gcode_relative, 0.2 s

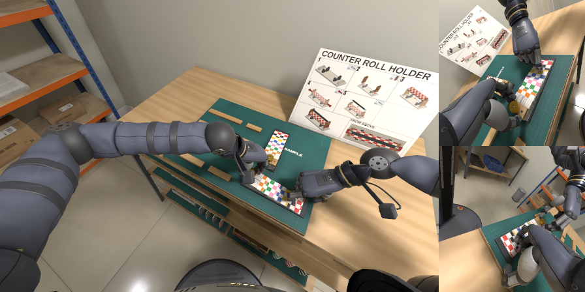R 323 -273 25, 0 2 -100, 8 100 2, 34, tips 15 13 110, 15 80 110, 7 43 74, -10 40 66, -21 39 60. L 409 -120 68, -1 1 -100, -37 93 1, 36, tips 15 -21 124, 23 -73 126, 7 -73 125, -10 -40 66, -21 -39 60. Base. Head -3 51. Camera 125 -3 559, 63 -4 -78, -6 -100 0

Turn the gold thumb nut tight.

T1 G91 G1 X0.0 Y0.0 Z0.0 A0.0 B0.0 C0.0 S35.3
T2 G91 G1 X0.7 Y0.2 Z0.2 A-0.1 B-0.3 C17.0 S29.1
T2 M100 (thumb) 0.7 -4.2 0.0
T2 M100 (index) 0.0 5.6 0.0
T2 M100 (middle) 0.0 4.4 0.0
